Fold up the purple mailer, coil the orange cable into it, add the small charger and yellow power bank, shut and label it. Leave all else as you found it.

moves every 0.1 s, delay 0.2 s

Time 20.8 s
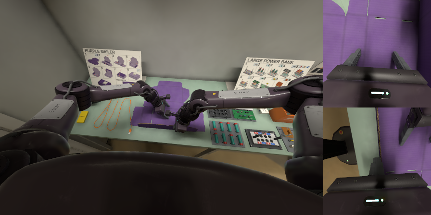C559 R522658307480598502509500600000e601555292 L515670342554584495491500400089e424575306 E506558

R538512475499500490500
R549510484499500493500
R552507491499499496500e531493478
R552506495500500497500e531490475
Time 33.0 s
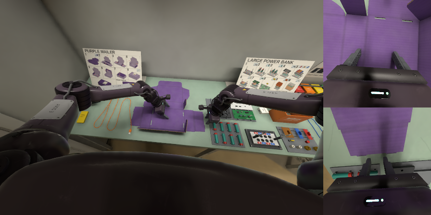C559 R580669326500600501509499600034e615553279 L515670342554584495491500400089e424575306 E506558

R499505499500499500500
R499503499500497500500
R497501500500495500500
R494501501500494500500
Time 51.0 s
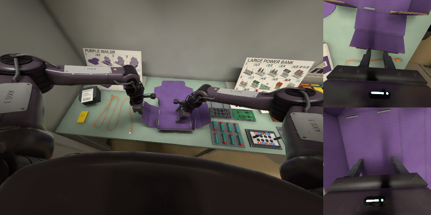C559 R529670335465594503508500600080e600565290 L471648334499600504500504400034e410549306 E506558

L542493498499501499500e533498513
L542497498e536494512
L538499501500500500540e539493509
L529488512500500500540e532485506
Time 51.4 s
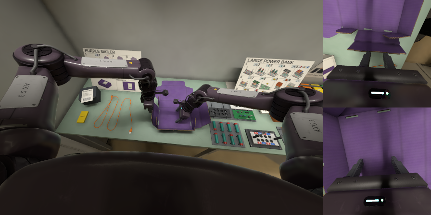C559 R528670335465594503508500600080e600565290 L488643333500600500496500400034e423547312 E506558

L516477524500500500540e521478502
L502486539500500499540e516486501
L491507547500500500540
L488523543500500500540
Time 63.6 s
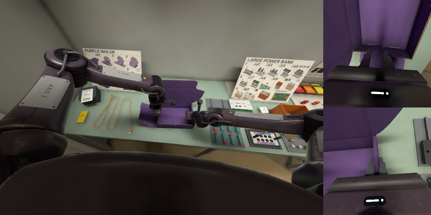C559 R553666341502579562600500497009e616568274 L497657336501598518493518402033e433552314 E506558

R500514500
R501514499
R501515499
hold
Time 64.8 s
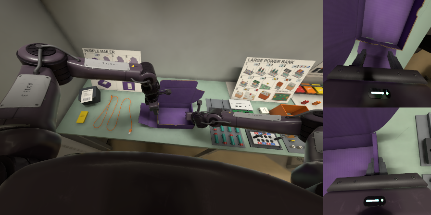C559 R553668340501580560600500497009e615569273 L492645334510599505517503401060e423547311 E506558

L475489501506466483500e448505463
L469494505509465487500
L462500508510464491500
L457506510511464494500
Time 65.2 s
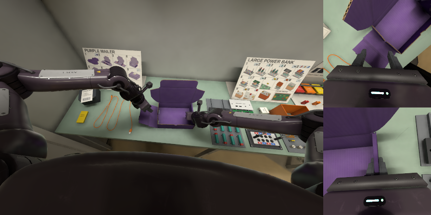C559 R554668340501580560600500498009e616569273 L481638334527593525565501424060e398549297 E506558

L454510511512464495500
L455514512512464495500
L458518511511466495500e492508486
L471531506507478497500e500510497
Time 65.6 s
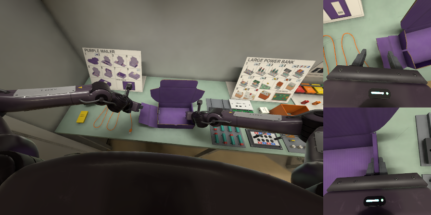C559 R554668340501580560600500498009e616569273 L461641339514584552595502470060e385553282 E506558

L485540502503492499500e505512505
L495529500501499500500e504510505
L500509500
hold
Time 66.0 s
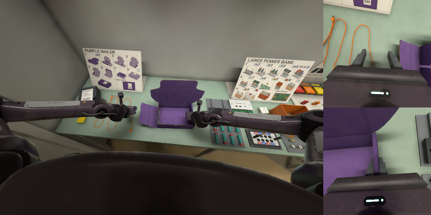C559 R554668340501580560600500498009e616569273 L450655342501579561600500498060e384558279 E506558

hold
L501500499
hold
R501500501502500499490
R501497501502499498500
R502495501502499496500
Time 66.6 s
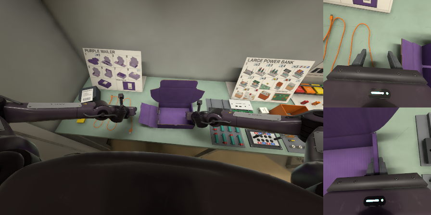C559 R554668340501580560600500498009e616569274 L450656342502579561600500497060e384559279 E506558

R503496500501500493500
R504499500501500490500
R504501500501501488500e488505513
hold
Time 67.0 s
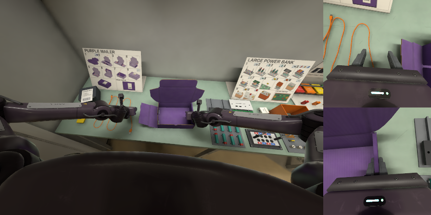C559 R554667340503580560600497499009e615569274 L450656342502579561600500497060e384559279 E506558

R502500501502502496500
R503501500502502500497
R502502500502502501500
R502503500502501501500
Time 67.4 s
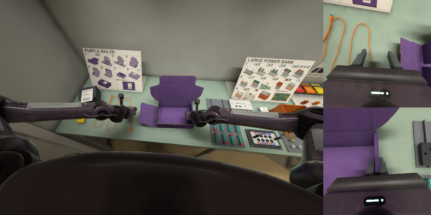C559 R554666340507580560600492500011e614569275 L450656342502579561600500497060e384559279 E506558

R501504499502501501500
R501506499
R500508499501500499500
R500510499
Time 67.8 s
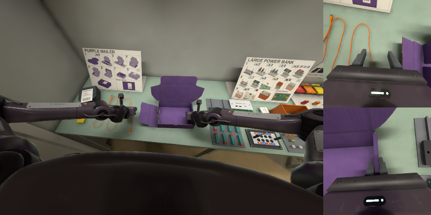C559 R554667340503580561600497498010e615568274 L450656342502579561600500497060e383559279 E506558

R501512499
R501514498
R501515498
R501516498
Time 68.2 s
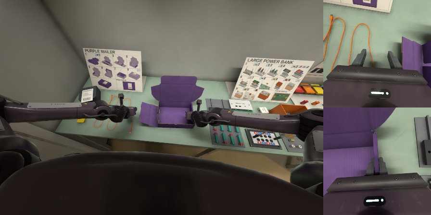C559 R554668341503580561600498498010e615569275 L450656342502579561600500497060e384559280 E506558

hold
hold
hold
hold
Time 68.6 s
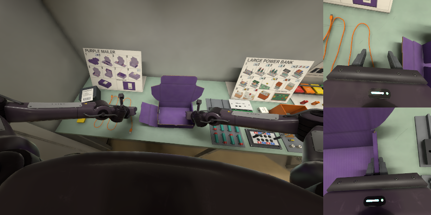C559 R555669341503580560600498497010e615570275 L450656343502579561600500497060e384559280 E506558

hold
hold
hold
R501513499503500500495
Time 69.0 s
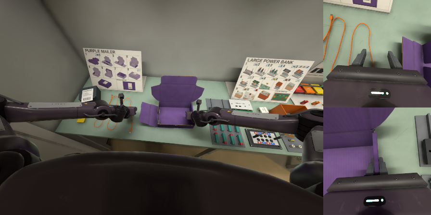C559 R555669341503580559600498497010e615570275 L451656343502579561600500497060e384559280 E506558

R501513499503500502495e497501503
R502513499503500502500
hold
hold
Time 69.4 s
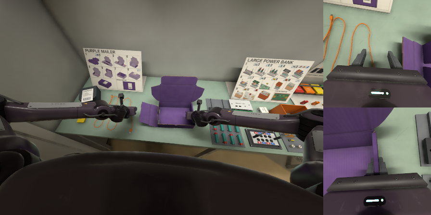C559 R555669341502581559600500497009e615569275 L451656343502579561600500497060e384559280 E506558

hold
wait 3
R501508500503500499507 L514498502
R501503500 L526496504
R501502500 L527489503
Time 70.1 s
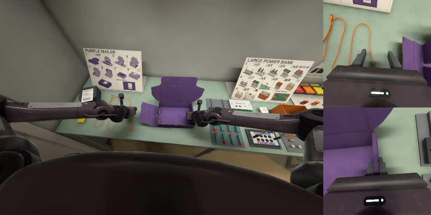C559 R555669341502581559600500497009e616569275 L451656343502579561600500497060e384559280 E506558

L521483499
L519481497500501500500
L519484497e511500513
L520486497e513501515
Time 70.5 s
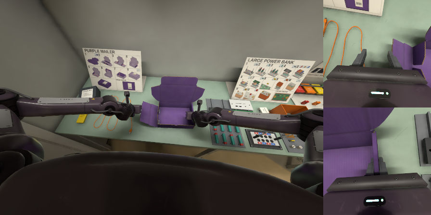C559 R554669340503580559600500496010e615569274 L460652343502579561600500497059e388561285 E506558

L522488498e516504516
L527493498e522508520
L532497498e529512524
L535497498e533514524
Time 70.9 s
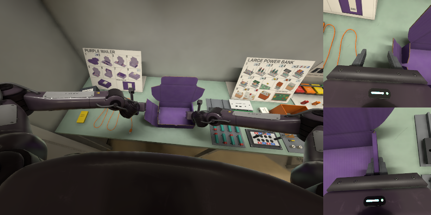C559 R555669340503580559600500496009e615569274 L468645343502579561600500496060e393561290 E506558

L534498498e535514521
L534499498e536514519
L535503498
L533510498e534524509
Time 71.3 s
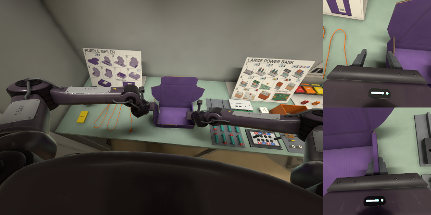C559 R555669341503580560600500496009e615569274 L482643342503579561600499496059e405566300 E506558

R500503499 L529512499e527529501
L524515498e519526496
L520516498e513520495
L513516498e507512496
